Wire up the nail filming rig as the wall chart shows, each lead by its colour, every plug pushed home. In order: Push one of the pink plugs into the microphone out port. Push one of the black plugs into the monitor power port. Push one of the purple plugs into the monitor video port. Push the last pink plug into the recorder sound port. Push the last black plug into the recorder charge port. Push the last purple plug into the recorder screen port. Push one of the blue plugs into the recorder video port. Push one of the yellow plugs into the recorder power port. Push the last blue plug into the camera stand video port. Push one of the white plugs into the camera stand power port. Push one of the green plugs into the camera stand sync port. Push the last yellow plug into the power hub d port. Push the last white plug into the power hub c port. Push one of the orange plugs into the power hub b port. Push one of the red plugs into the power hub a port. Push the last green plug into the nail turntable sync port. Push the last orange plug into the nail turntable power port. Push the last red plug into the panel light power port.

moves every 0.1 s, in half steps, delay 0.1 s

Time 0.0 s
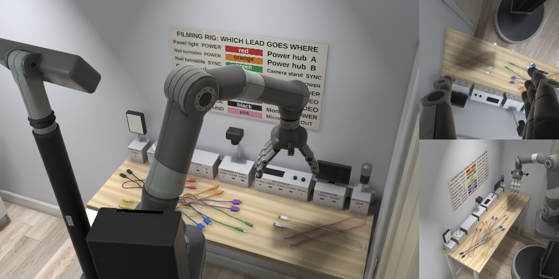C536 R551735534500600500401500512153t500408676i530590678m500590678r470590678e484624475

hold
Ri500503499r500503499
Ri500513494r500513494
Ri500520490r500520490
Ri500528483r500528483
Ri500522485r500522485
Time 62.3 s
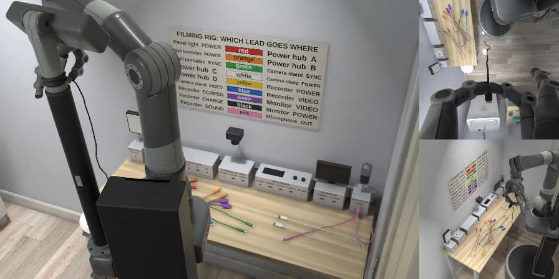C536 R389648541490600501454496411000t500487658i530594676m500508661r470594677e464608474

hold
hold
hold
hold
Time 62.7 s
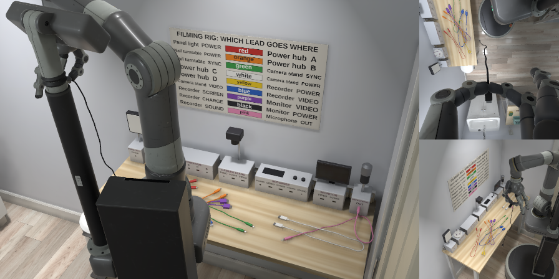C536 R389648541490600501454496411000t500487658i530594676m500508661r470594677e464608474

hold
hold
hold
hold
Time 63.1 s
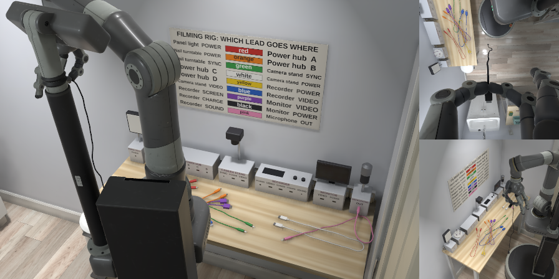C536 R389648541490600501454496411000t500487658i530594676m500508661r470594677e464608474

hold
hold
hold
hold
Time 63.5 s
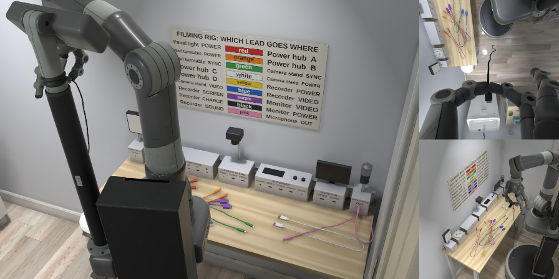C536 R389648541490600501454496411000t500487658i530594676m500508661r470594677e464608474

hold
hold
hold
hold
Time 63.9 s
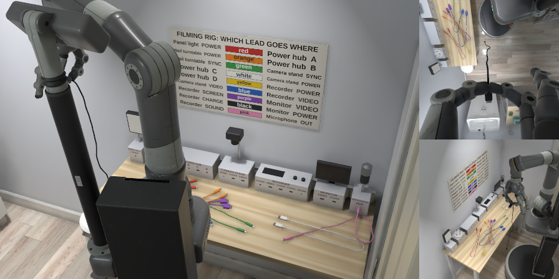C536 R389648541490600501454496411000t500487658i530594676m500508661r470594677e464608474

hold
hold
hold
hold
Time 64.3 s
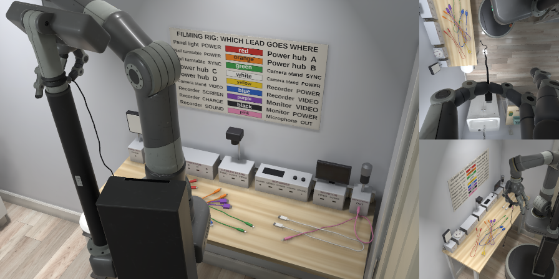C536 R389648541490600501454496411000t500487658i530594676m500508661r470594677e464608474

hold
hold
hold
hold
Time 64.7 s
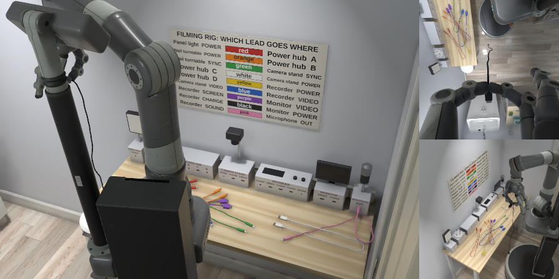C536 R389648541490600501454496411000t500487658i530594676m500508661r470594677e464608474

hold
hold
R508498503
R515498506
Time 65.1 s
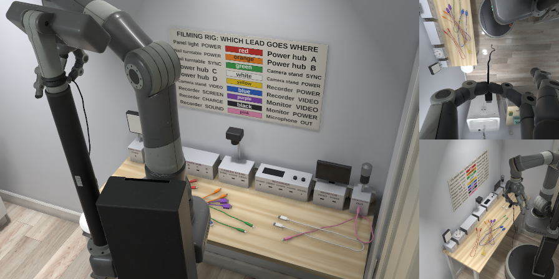C536 R390648541490600501454496411000t500487658i530594676m500508661r470594677e464608474

R527496510
R538496516
R549494522500498500500
R559494527e517502497
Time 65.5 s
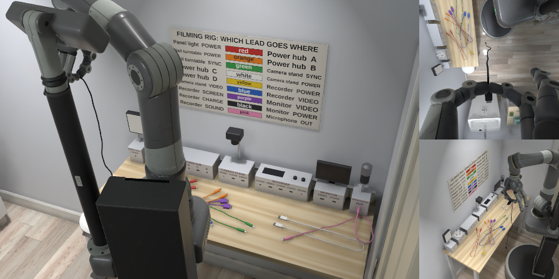C536 R398647544490600501455496411000t500487658i530594676m500508661r470594677e466608472

R572492533
R585490537500498498500
R597490539
R607490541500498500500
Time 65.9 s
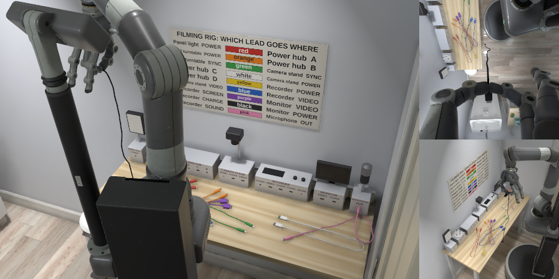C536 R416645552490600501456496410000t500487658i530594676m500508661r470594677e469609470

R619488539500498500500
R628488534500498498500e513502494
R636490525500498498500e515502494
R639492517500498498500e511502494
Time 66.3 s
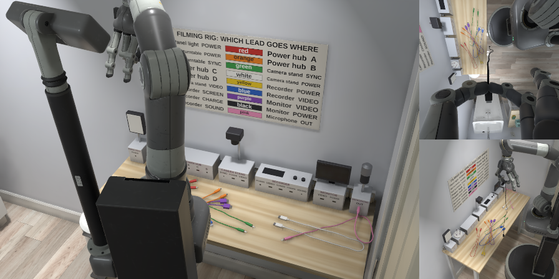C536 R445643559490599500458496409000t500487658i530594676m500508661r470594677e471609469

R640494508500498498500e509502491
R640496497500498498500e509502491
R638500487500498498500e510504489
R633506480e512504490
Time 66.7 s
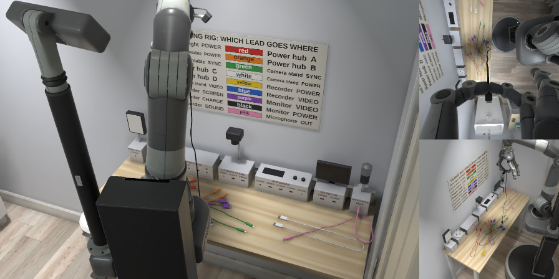C536 R472642559489599500459496409000t500487658i530594676m500508661r470594677e473609468

R623514475501498496500e514504486
R612524469e513504484
R603536465500498498500e497502483
R595544464e478498488
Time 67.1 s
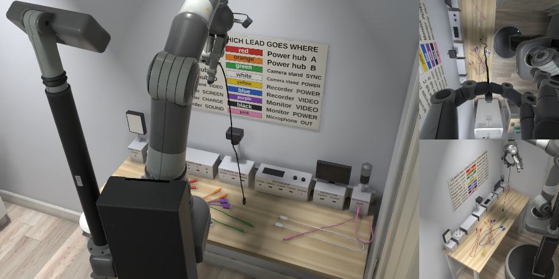C536 R499646552490599500461496408000t500487658i530594676m500508661r470594677e475610465

R584552464e468496495
R578560464e469496501
R577570463e484498500
R572578465
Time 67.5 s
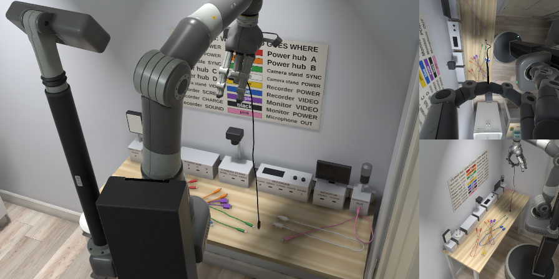C536 R517659544490599500461496408000t500488658i530594676m500508661r470594677e470610464

R566584466e493500503
R562588467500502498500e488498514
R560594467501504496500
R564600467501504496500
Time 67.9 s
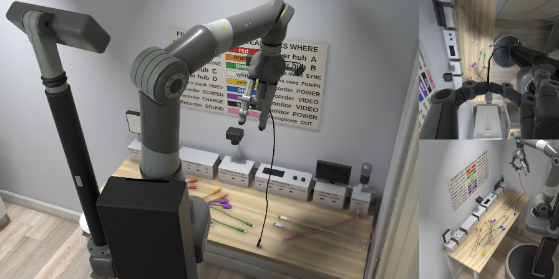C536 R532678536489599500461496408000t500488658i530594676m500508661r470594677e468609467

R563594469500504498500
R559582475500506498500
R556574476501506496500
R556568476501506496500
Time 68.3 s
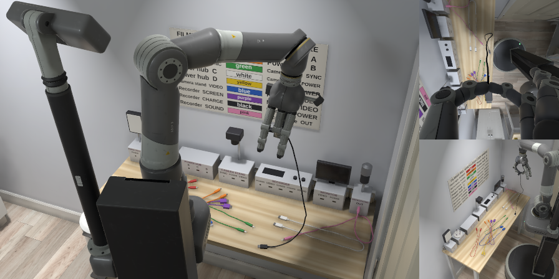C536 R547699528489599501457496410000t500488658i530594676m500508661r470594677e467608487

R559564475501506496500
R562566477501506496500
R568576478498508498500
R576588477498514498500
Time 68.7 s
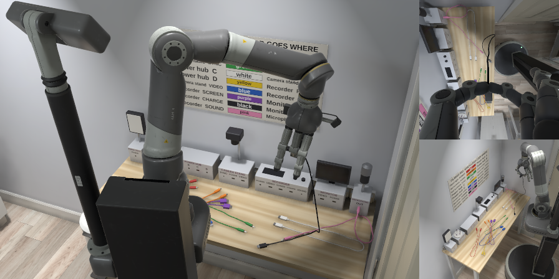C536 R560714522490599501453496412000t500488658i530594676m500508661r470594677e474614511

R579598484501520496500
R578604492501524496500
R573606501499530496500
R569608513499534496500
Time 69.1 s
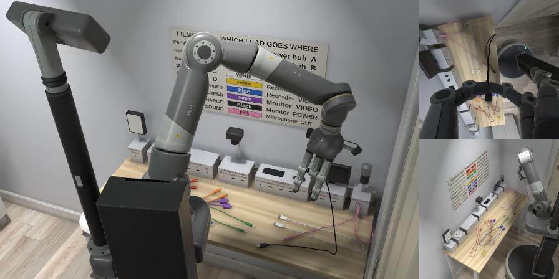C536 R575734519490599502440496420000t500488658i530594676m500508661r470594677e489624524

R561608522499540496500
R557610527499544496500
R549612536499548496500
R542612543499554496500
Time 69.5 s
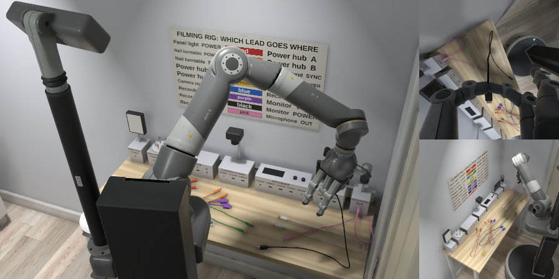C536 R589757523492600503419495442000t500488658i530594676m500508661r470594677e506641535

R534610552499556496500t500509495
R527608559497556495500
R521602560497556495500
R517596563499552496500
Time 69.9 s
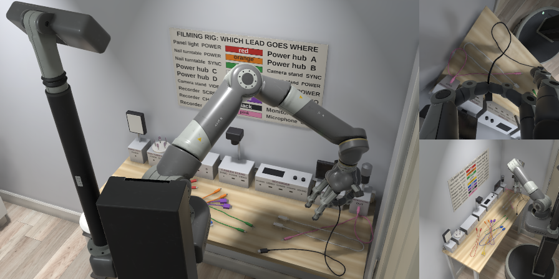C536 R597781534495600503402496480000t500488658i530594676m500508661r470594677e516659544

R513588561498546498500
R509582558498542500500
R508572554498536498500
R509562548500530498500
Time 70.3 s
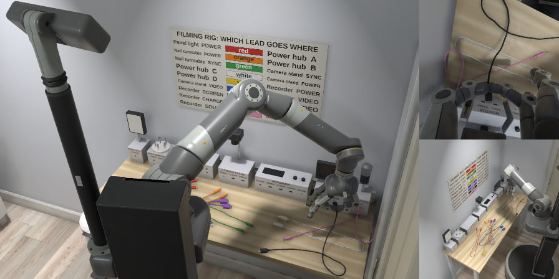C536 R600799546496600502401496515000t500488658i530594676m500508661r470594677e519675550

R506552541500522498500
R503544535500518500500
R499532530500512500500
R500522524500506498500
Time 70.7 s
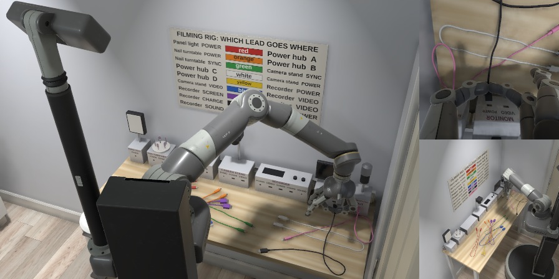C536 R602810555497600502405496531000t500488658i530594676m500508661r470594677e521686552

R499516520
R498512516
R498506510
R499502506
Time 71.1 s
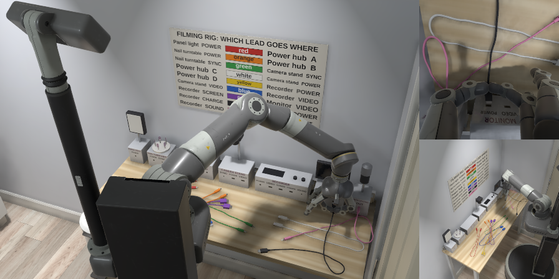C536 R602813559498600502405497532000t500488658i530594676m500508661r470594677e520690553

hold
R500500502
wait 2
R500500500
hold
R502502502
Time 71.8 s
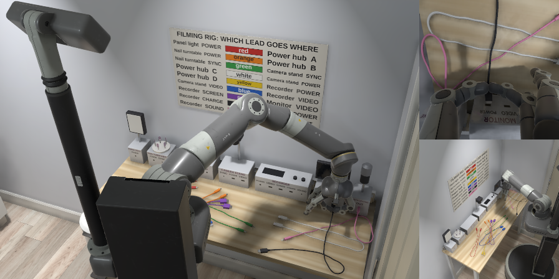C536 R602813560498600502405497532000t500488658i530594676m500508661r470594677e520691553

R503502507499500496500
R506504511497498493500
R504504513499498496500
R505504509
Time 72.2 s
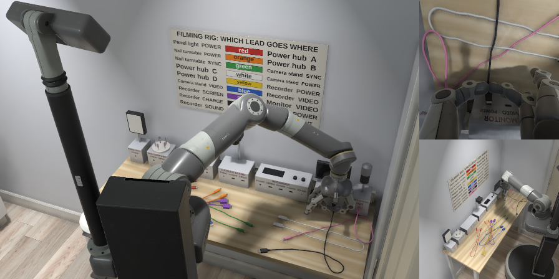C536 R603814561500600501405500531000t500488658i530594676m500508661r470594677e519692554

R503504507
R501506504
R501506506
R503502507
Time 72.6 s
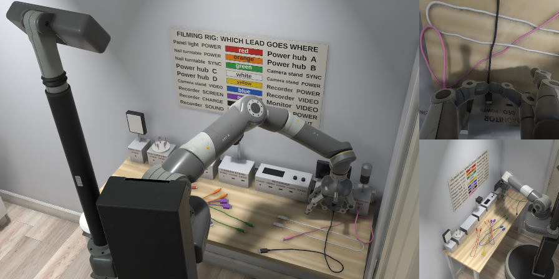C536 R603815563501600501405500531000t500488658i530594676m500508661r470594677e520693554

R498498510500500498500t500508495m500486491
R494494513t500506497i500503499m500490494r500503498
R495492517t500504498i500507497m500492496r500507496
R497494520t500505497i500509495m500491495r500509495
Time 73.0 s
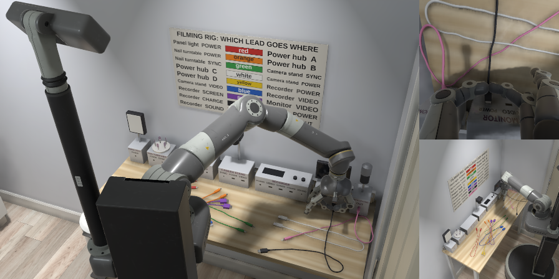C536 R603815564501600501405501532000t500487658i530596676m500508661r470595676e519693555

R501496520t500506496i500508496m500490494r500508496
R503496523
R504498525t500507495i500502499m500489493
R504498527i500499500m500488493r500499501
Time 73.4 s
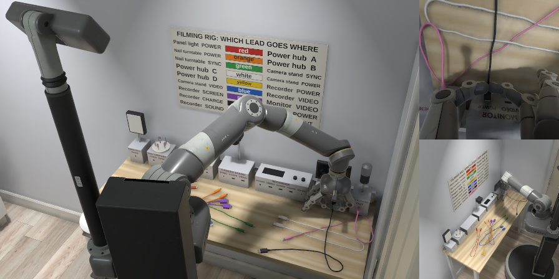C536 R603815565501600500405501532000t500487659i530605671m500508661r470604671e519693555

hold
Rt500509495i500497502m500487492r500497502
Ri500496502m500486491r500496502
Rt500510494i500495503m500485491r500496502
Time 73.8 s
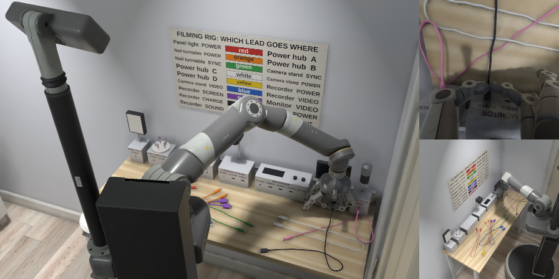C536 R603815565501600500405501532000t500487659i530603672m500508661r470603673e519694555

R501496518t500509494i500497501m500486491
R498496510t500504496i500507496m500493494r500507496
R495498505t500497499i500516490m500504498r500516490
R495498503t500493499i500516490m500510499r500520486
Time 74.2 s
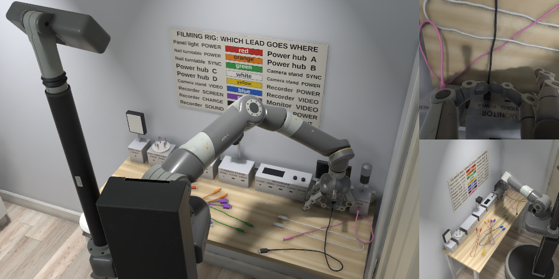C536 R603815565501600501405501532000t500487658i530603672m500508660r470603672e518693555

Rt500492500i500516489m500511500r500516489
R500496502t500493500i500512491m500508501r500511491
R501492496t500495500i500508493r500506495
R498484488500502500500t500499500
